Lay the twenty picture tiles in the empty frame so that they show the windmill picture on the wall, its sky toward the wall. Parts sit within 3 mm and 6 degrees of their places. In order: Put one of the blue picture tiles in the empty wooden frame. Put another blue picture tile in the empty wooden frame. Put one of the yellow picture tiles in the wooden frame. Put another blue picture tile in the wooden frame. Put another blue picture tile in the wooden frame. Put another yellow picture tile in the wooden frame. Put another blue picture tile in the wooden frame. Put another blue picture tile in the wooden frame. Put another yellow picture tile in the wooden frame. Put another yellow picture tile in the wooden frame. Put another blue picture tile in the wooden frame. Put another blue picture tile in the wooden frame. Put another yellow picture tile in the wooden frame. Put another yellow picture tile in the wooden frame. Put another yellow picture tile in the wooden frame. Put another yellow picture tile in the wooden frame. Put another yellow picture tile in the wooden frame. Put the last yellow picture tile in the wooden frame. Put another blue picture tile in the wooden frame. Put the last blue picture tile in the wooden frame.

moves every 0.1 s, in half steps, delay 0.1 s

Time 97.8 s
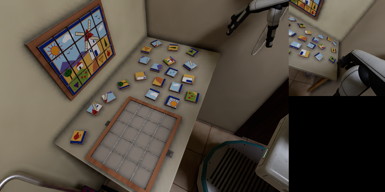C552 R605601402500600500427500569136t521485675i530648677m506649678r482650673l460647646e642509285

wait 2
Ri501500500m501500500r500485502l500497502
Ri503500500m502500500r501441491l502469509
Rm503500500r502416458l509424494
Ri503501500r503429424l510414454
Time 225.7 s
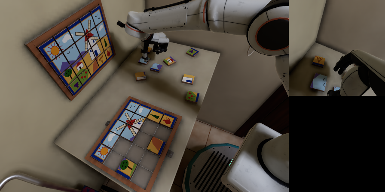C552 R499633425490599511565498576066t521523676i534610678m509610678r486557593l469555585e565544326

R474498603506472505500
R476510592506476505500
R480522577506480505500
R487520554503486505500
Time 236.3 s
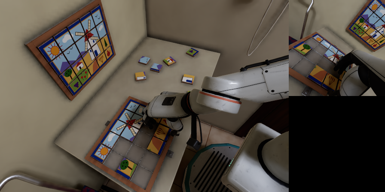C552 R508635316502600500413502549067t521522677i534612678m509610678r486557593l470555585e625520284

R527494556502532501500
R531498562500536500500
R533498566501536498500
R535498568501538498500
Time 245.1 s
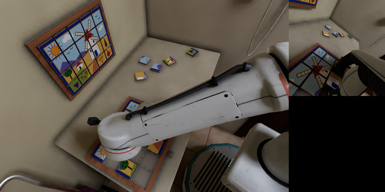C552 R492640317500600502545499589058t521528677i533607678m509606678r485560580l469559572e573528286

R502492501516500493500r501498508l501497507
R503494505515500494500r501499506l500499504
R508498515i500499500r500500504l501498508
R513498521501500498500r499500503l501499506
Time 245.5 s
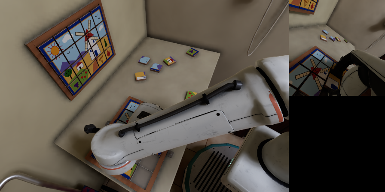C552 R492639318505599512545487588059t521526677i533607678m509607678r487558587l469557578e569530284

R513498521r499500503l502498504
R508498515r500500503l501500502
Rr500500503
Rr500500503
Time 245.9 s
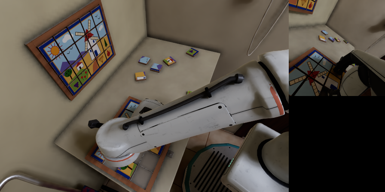C552 R494639322505599512545487588059t521526677i533606678m509607678r486557591l470555584e570530285

hold
hold
R503488503495500503500t500496500i500504500m500504500r500500501
R503476505486500507500l500500501
R503474518482496509500
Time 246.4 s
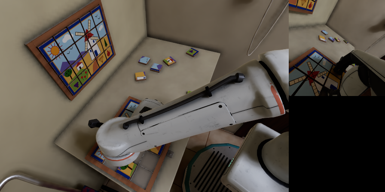C552 R494638322505599511545488588060t521526677i533607678m509608678r486557593l470556584e571529286

R499482536484492507500
R494486555492488504500
R490488572499484502500
R488494586500482500500
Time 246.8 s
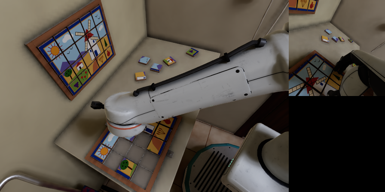C552 R493634329500600500540500591066t521523677i533610678m509611678r486557594l470556585e578526289

R485496597500480500500
R485498599502478501500
R486498598503478503500
R486498598503478503500
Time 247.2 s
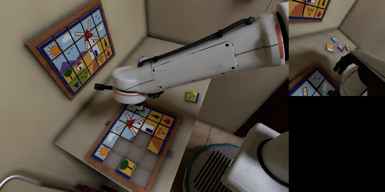C552 R490633349500600499526501597066t521523677i533610678m509611678r486557594l470556585e578526295

R485498599502478501500
R485498597502478501500
R485498597503478503500
R486498598503478503500
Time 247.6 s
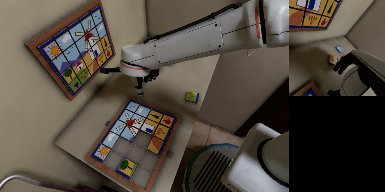C552 R488633368501600498511502599066t521523677i533610678m509611678r486557594l470556585e576528302

R486500598503478503500
R488512584503482503500
R490522565503486503500
R494522542503492503500
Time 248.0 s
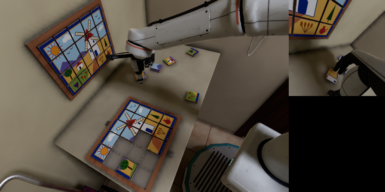C552 R484635391501600498493502600066t521523677i533610678m509611678r486557594l470556585e573531310

R497514526503494503500
R500508513
hold
hold
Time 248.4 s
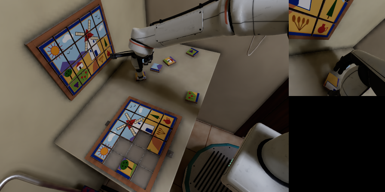C552 R483638398500600499488501599066t521523677i533610678m509611678r486557594l470556585e572534314

hold
hold
R503514497
R503528497501498498500t501504500i500497500m500497500
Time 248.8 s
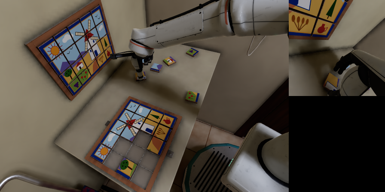C552 R483638398500600500488500599066t521523677i533610678m509611678r486557594l470556585e572533314

R504530498t501507500i500491500m500491500
R503518500i500489500m500488500
R503508500t500505500i500494500m500495500
Rt500499500i500502500m500496500
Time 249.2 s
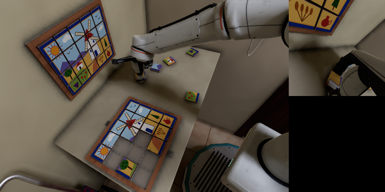C552 R483644398500600500487500599054t521528677i533603678m509603678r486557594l470556585e570535314

Rt500506499i500498499m500498499r500500499l501500499
Rt501513498i499493499m500494498r500500496l501500496
Rt501519496i499490498m500492497
Rr500500496l501501496
Rt501519497i499491499m499491498r500500496l501501496
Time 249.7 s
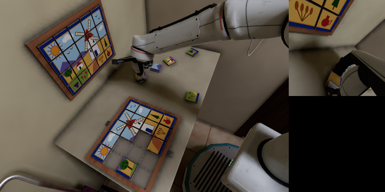C552 R483644398500600500487500599050t521529677i533600678m509601678r486557591l470556582e570535315

R503494500t501518497r500500496
R503484500r500501496l500501497
R501470498i499491498r500501496l500501497
R501460498
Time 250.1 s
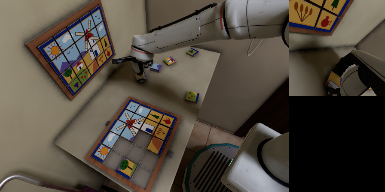C552 R484644398500600500487500599049t521530677i533600678m509600678r486557586l470557578e571534314

R502462491500494500500r499501496l500501497
R503466484500486500500
R505474473500478500500
R504482464499472502500r500502498l500501498
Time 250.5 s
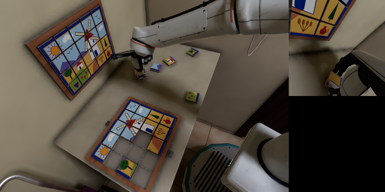C552 R484636396500600500482500598049t521529677i533600678m509600678r486558582l469558574e574532312

R504492457499468502500
R504496454500466500500
R504496451500464500500
R504496451499462502500
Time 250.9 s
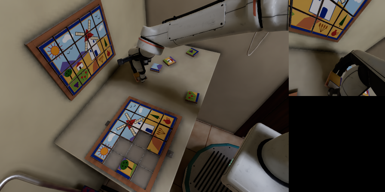C552 R484634387500600501459500591049t521529677i533600678m509600678r486560580l469559572e581527307

R505498453499464502500
R506498455499466502500
R505498460499470502500
R504496464497472500500
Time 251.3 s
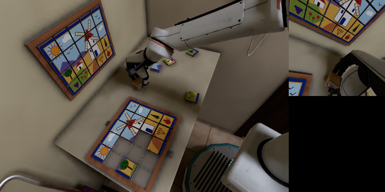C552 R484634378500600501438499579049t521529677i533600678m509600678r486560580l469559572e587524303

R504498467497474500500
R503498468499476502500
R504500470497478500500
R504498470497478500500
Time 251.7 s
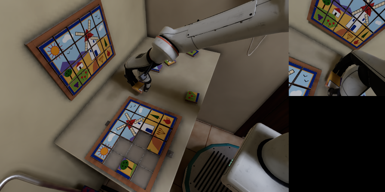C552 R484633370500600501423499564049t521529677i533600678m509600678r486560580l469559572e590523302

R503496471499478502500
R503498471499478502500
R503498471497478500500
R505498473497478500500
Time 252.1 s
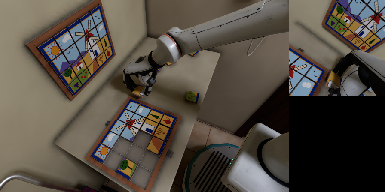C552 R484633363500600501412499548049t521529677i533600678m509600678r486560580l469559572e592522300

R504498470497476500500
R504498467497476500500
R504498464497474500500
R504498464500472500500
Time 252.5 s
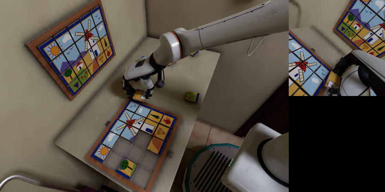C552 R484633356500600501405500531049t521529677i533600678m509600678r486560580l469559572e594522300

R503498461500470500500
R504498457497468500500
R505500453497464500500
R505500453497464500500
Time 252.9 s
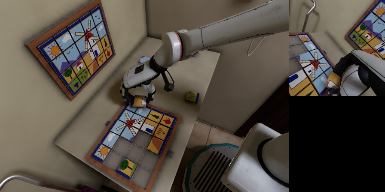C552 R485633347500600501400500509049t521529677i533600678m509600678r486560580l469559572e595522299

R504498451497464500500
R504498451498462499500
R504500451497462497500
R504500451496464499500
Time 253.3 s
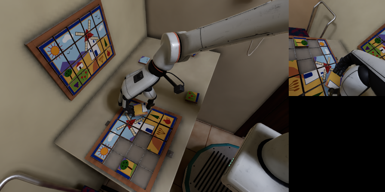C552 R485633337500600502402500480049t521529677i533600678m509600678r486560580l469559572e594522299

R503498453497464500500
R504498451498462499500
R505498453498462499500
R505498453497464500500
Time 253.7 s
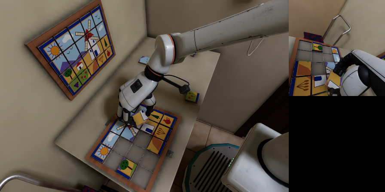C552 R485633326500600501412500453049t521529677i533600678m509600678r486560580l469559572e591522299

R504498451496464499500
R504500451497462497500
R504500451498462499500
R504500451498464499500
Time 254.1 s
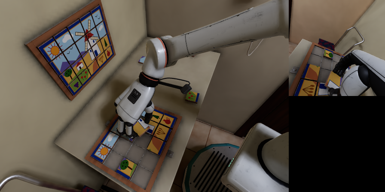C552 R485633315500600501428500430049t521529677i533600678m509600678r486560580l469559572e588523300

R504504457498468499500
R505510465498474499500
R504510477498480499500
R503506484498488499500
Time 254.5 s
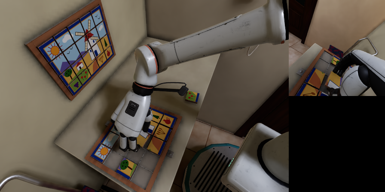C552 R485635306500600501448501415049t521529677i533600678m509600678r486560580l469559572e583525300

hold
hold
hold
R503498500499500502500
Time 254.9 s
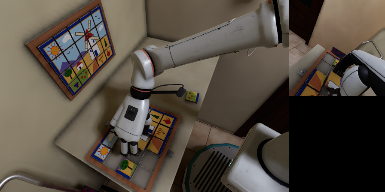C552 R486636304500600500452500412049t521529677i533600678m509600678r486560580l469559572e581526300

R503500500
R501508498500498500500
R498518496t501513498i500493498m500494498r500501499
R500520497t500505499i500498499m500498499r500501500
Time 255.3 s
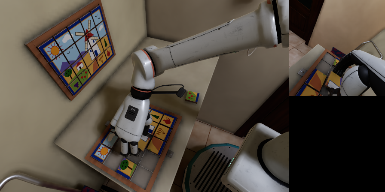C552 R485637304500600500453500412049t521529677i533600678m509600678r486560580l469559572e581526300

R501514498t500499500i500501500m500501500r500499500
R503506500500500500500t500499500i500501500m500501500r500499500
Rt500498500i500502500m500502500
Rt500498500i500503500m500503500
